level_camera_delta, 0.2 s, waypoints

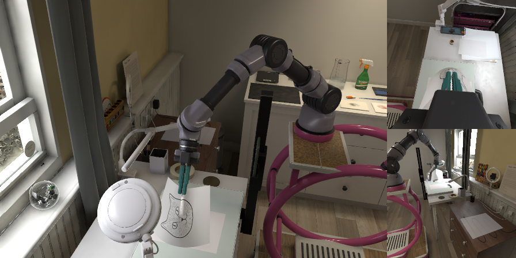R -16 804 952, -11 85 -52, -98 0 22, 3. Camera 1173, 1 50 86, 100 -3 0

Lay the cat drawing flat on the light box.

R500500500500500500503
